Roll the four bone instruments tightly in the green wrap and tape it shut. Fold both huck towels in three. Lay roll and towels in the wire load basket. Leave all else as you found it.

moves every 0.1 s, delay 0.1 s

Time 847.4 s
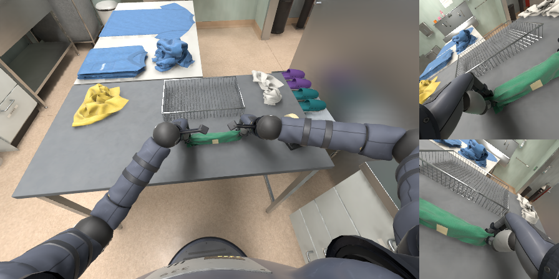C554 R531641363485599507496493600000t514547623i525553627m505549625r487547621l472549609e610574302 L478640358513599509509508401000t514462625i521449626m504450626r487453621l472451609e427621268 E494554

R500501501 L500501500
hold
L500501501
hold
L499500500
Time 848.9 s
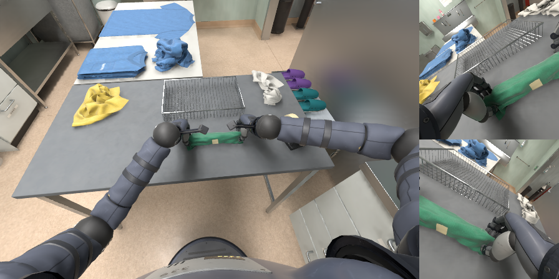C554 R531641363486599506496493600033t515522624i521571625m504569625r487570621l472571610e610574302 L478641358513599508509507401033t515478624i521429625m504430625r487431622l473428609e427621268 E494554

L500499500r500498500
Le497498502
hold
hold
R501496500 L498497500
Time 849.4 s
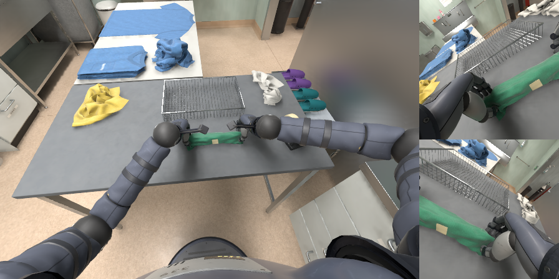C554 R531641363486599506496494600033t515523624i521571625m504570625r487571622l473573609e610574302 L478641358513599508509507401032t515477624i521430625m504429625r487430622l473427609e426620269 E494554

R502491500501500500500 L497492500500500499500
R503486501 L497487500
R503484500 L497484499
R503483500e504489500 L496483499
R503483500e503489501 L496483500
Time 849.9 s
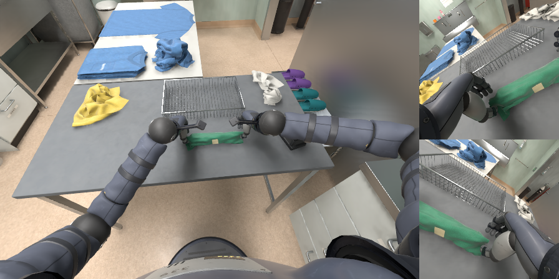C554 R533634364486599507496493600033t515523624i521571625m504570625r487571622l473573609e612570302 L476634358514599508509507401032t515477624i521430625m504429625r487430622l473427609e425619270 E494554

R503484500 L497485500
R502487500 L498487500
R502489501 L499489500
R501492500 L499492500
L499495500
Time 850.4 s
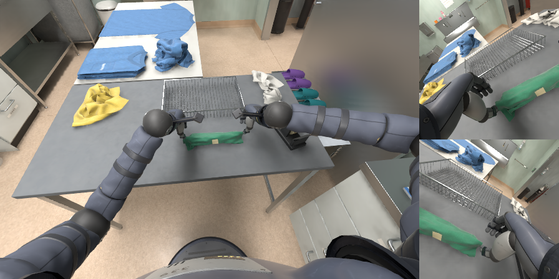C554 R534627364486599507496493600033t515523624i521571625m504570625r487571622l473573609e614567301 L475628358514599508509507401032t515477624i521430625m504429625r487430622l473427609e425618273 E494554

R500499500
hold
hold
R497501504t500508500i500492500m500495500r500495500l500492500 L499502504499500501500t500493500i500508500m500508500r500505500l500508500
R493502508499499499500t500511500i500490500l500490500 L498503509498500501500t500498500i500501500m501500500l500505500
R490503512498498498500t500505500i500495500m500495500r500495500l500495500 L498504514498499501500t501489498i500505499m500503500r500505500l500505500e496491513
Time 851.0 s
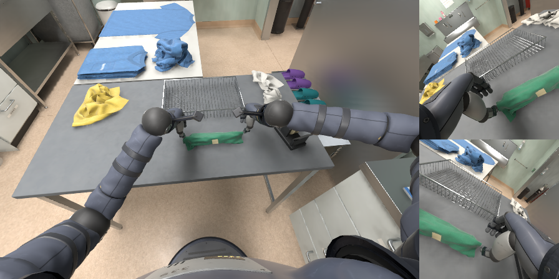C554 R533627365486599507496493600026t515526624i521567626m504568625r487569622l472569609e612567303 L475627359513599507509506401026t515474624i521433625m504433625r487432622l473431609e425617275 E494554

R488504515497498498500t500504500i500496500m500495500r500495500l500496500 L496504517498499501500t500497500i500505500m500505500r500505500l500504500e491487516
R487504517497498499500t500499500i500499500m500499500r500495500 L495505518497499501500i500504500m500504500r500505500l500504500e495488516
R487504517498498499500t500506498i499495499m500499499 L496505518497499501500t499500501i500503500m500505500
R487505516498498499500t499502500i500499500m500497500 L497505517498500501500t499498501i500502500m500503500
R488506515498498499500t500507498i500496498m500497499 L498506515498500501500t500499500i500501500m500501500e499490512
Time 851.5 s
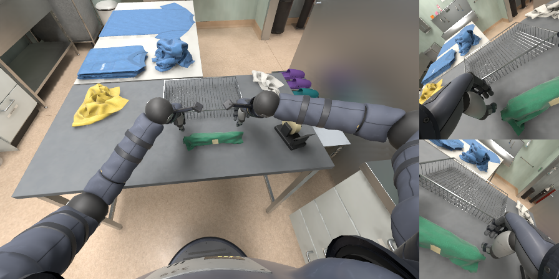C554 R527630373489599501492498600013t516533623i521560625m504563625r487562622l472563609e604568310 L473630368511599502510501401017t515469624i521438625m504437625r487439622l473437609e424611283 E494554

R491509513499498499500t501513496i500493498m500495499 L498510513t501488496i500507498m500503498e494489510
R494512512t500499501i500501500m500499500 L497513511t500499500i500499500m501500500e496493506
R497514509t500500501i500500501m500499500 L498513509t500493498i500503499m500502499e500499502
R499514507500500500500t499492503i500505502m500501501 L500513506t501489497i500505499m500503500e502501500
R500512505 L500510504t502485495i500508498m500504499
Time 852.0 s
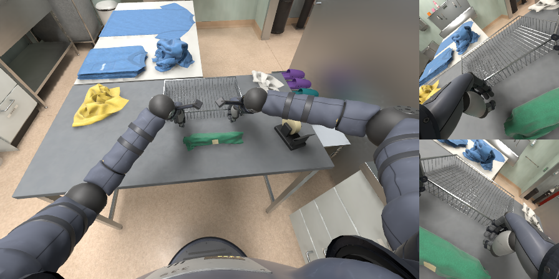C554 R523636379490599499490500599006t515538623i521558625m504560625r487561622l472563609e598571313 L472636374510599501510499401007t515462623i521441624m504440624r487439622l473437609e423609286 E494554

R500508504 L500508503t501490496i500505498
R499504502 Lt499512504i500495502m500497502
Lm500497502
Rm500501500
Lt500504501m500499500
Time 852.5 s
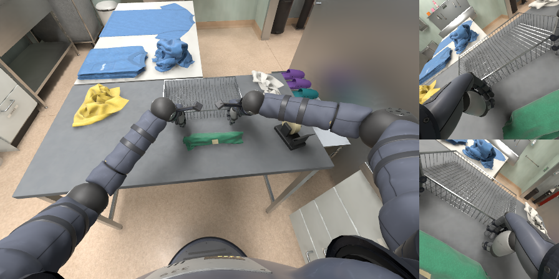C554 R523639381490599500490499599011t515534624i521560626m504560625r487561622l472563609e596572314 L472639375510599501510500401009t515465624i521440625m504440626r487439622l473437609e424609286 E494554

hold
R500502501 L499500502
R500502503499499500500 L499500504500499500500
R500502505 L499500506
R500501507 L499500507
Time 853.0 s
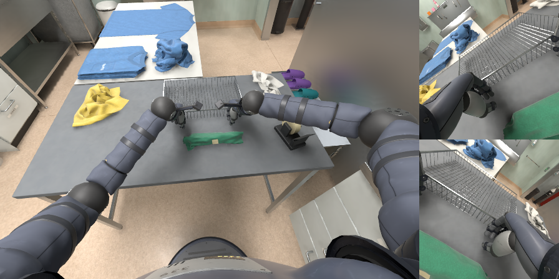C554 R523639382490599499489500599012t515534625i521560626m504560625r487561622l472563609e596572314 L471639376510599501511500401011t515466624i521440626m504440625r487439622l473437609e424609286 E494554

R499501507 L499500508
R499500508 L499500508
R499500508 L499500508
R499499507m500501501 L499500507
R499499507 L500500506m499499500
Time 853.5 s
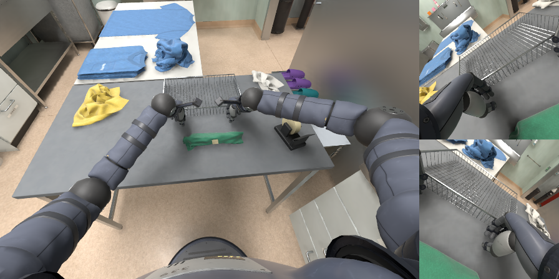C554 R522639386490599499489500599012t515534625i521560626m504560625r487561622l472563609e594572315 L471639380510599501511500401011t515466624i521440626m504440625r487439622l473437609e426607289 E494554

R499500507 L500500507
R499500507 L499500507
R499500507e495497504 L499500507
R499500506e496496504 L499500506
R500500505m499501499 L499500505
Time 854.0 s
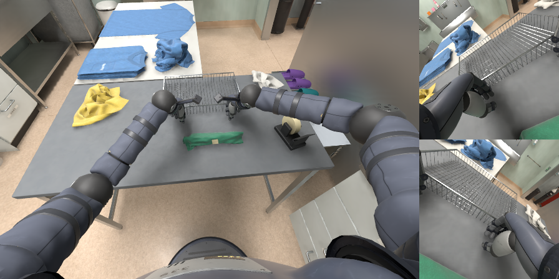C554 R522639389490599499489500599012t515534625i521560626m504561626r487561622l472563609e592571316 L471639384510599501511500401012t515466624i521440626m503440625r488439622l473437609e427606290 E494554

R500500504 L499500504m501499500
R500500504 L500500504
Rm500501500
hold
hold
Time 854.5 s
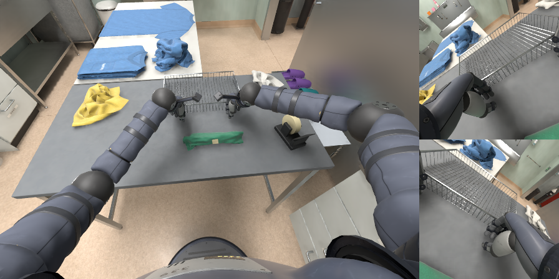C554 R522639391490599499489500599012t515534625i521560626m503561625r487561622l472563609e590571317 L470639385510599501511500401012t515466624i521440626m504439625r488439621l473437609e428604292 E494554

R499496496t500504500i500496500m501497501r500495500l500496500 L496495494500501499500
R498493492500501499500m501496501 L492488488500501498500
R497489488500501498500t500501500i500498500m500498500 L484483483501500497500m500501500
R496487485501500498500t501506499i500496499m500498499 L477481481502500497500
R495488484501500498500t500501500i500499500m500498500 L471483482502500498500
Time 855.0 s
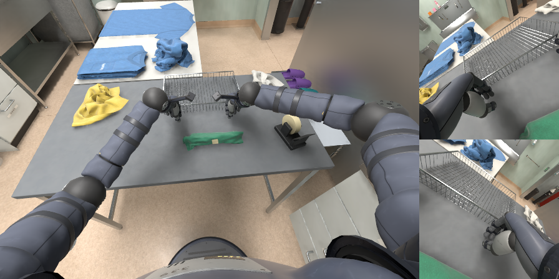C554 R521635386492600499490500599005t515537624i521557626m504558625r487557622l472559609e593569317 L464632379514599503511501401012t515466624i521440626m504440625r487439621l473437609e420607286 E494554

R493492484500500498500m500498500 L469484485502501498500
R491495484500500498500i500501500 L468484486503501498500
R490496483500500498500 L467485486503500498500e470496482
R488497482499500498500t500499500 L467485486502500498500
R488497482500500498500 L467484486502500498500
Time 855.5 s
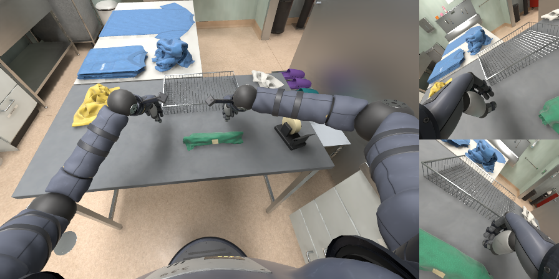C554 R517632378495600500490500600003t515538624i521556625m504556625r487556622l472559609e593569316 L449625372517598507510506401012t515466624i521440626m504440625r487439621l473437609e407607278 E494554

R488497482500500498500 L467485486503500498500
R489497482 L467486485503500498500
R489497483500500498500 L467487484503500498500
R488497483e493498504 L467488483503500498500
R488498483500500498500 L467490482503500499500
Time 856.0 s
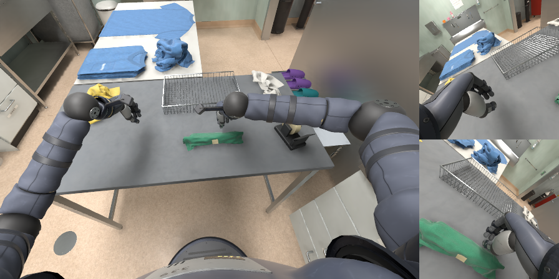C554 R510630367499600500490500600004t515537624i521556625m504556625r487556622l472559609e590569318 L429616363521597514511512401012t515466624i521440626m504440625r487439621l473437609e391603264 E494554

R489501484 L467490483503501499500
R490505486 L470491484503501498500
R490507489 L473492485503500498500
R492507492 L480494488502500499500
R495505494 L485495492
